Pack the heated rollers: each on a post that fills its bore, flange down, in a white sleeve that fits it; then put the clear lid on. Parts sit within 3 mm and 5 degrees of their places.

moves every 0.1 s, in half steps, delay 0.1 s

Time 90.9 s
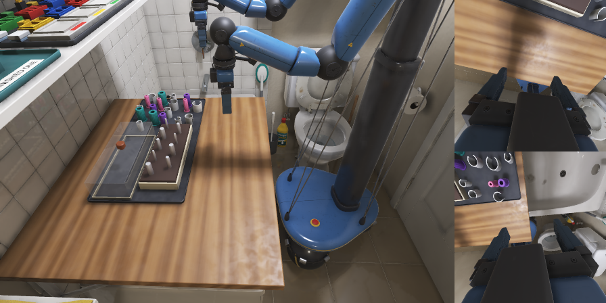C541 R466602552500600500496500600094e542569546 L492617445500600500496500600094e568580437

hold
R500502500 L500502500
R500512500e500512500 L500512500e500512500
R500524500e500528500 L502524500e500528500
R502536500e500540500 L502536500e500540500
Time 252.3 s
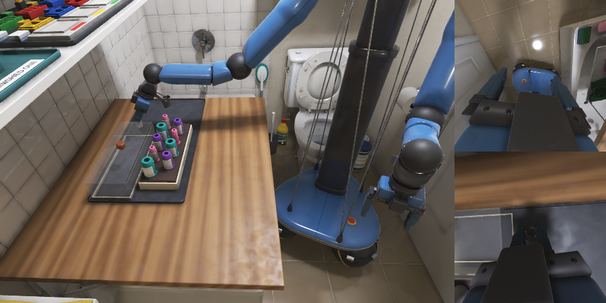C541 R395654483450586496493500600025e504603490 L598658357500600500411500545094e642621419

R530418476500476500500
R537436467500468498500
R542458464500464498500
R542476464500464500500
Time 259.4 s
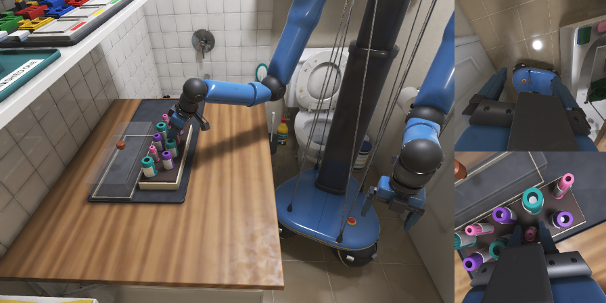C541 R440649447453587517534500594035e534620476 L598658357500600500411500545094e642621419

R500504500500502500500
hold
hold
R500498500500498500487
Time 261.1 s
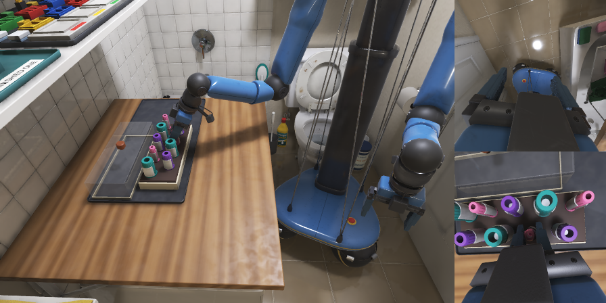C541 R440650446450587496491500600025e538622481 L598658357500600500411500545094e642621419

R500500498500464500500
R501500496500462500500
R501500496500462500500
R502500498500464500500
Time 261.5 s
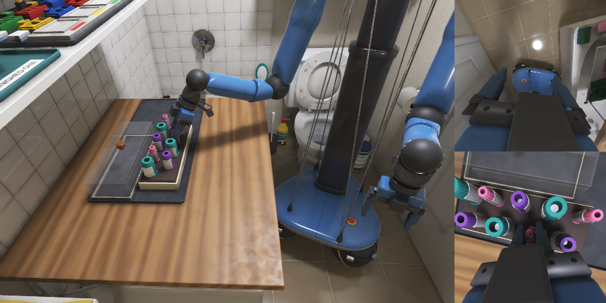C541 R440650445453587482463500593025e539622484 L598658357500600500411500545094e642621419

R502500498500464500500
R500500498500462500500
R500500498500462500500
R502500498500466500500
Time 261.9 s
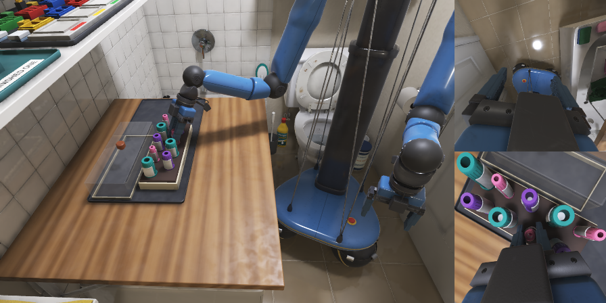C541 R441650445460587469439500579025e538622485 L598658357500600500411500545094e642621419

R502500498500474500500
R500500500500482500510
R500498500500490500500
hold
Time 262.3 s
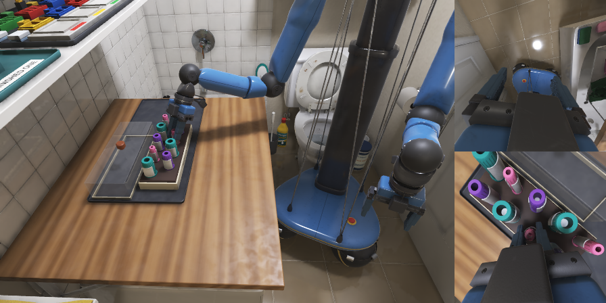C541 R441650445466586463425500567025e535621486 L598658357500600500411500545094e642621419

hold
hold
hold
R500466500
R498430500
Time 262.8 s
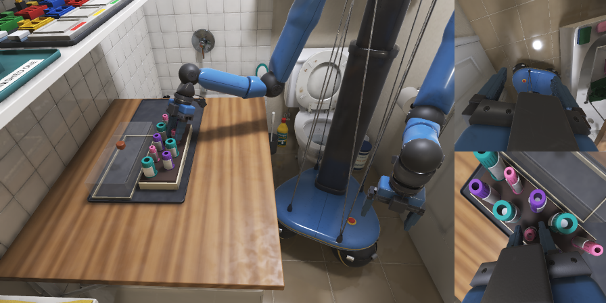C541 R441649445467587463425500566035e535621486 L598658357500600500411500545094e642621419

R483412493498506500500
R464414486498512500507
R433444476498520502500
R406482465497528504500
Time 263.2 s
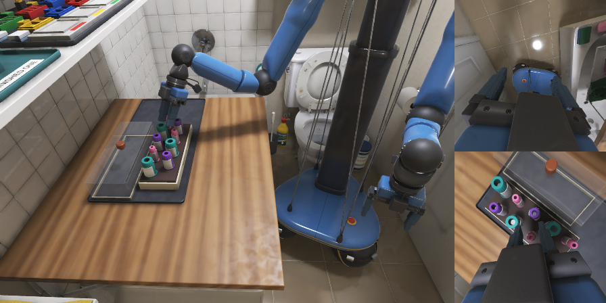C541 R435631442464586464430500571035e527618484 L598658357500600500411500545094e642621419

R395500462497530506500
R393502461497532506500
R395502462497532506500
R400502464497532506500
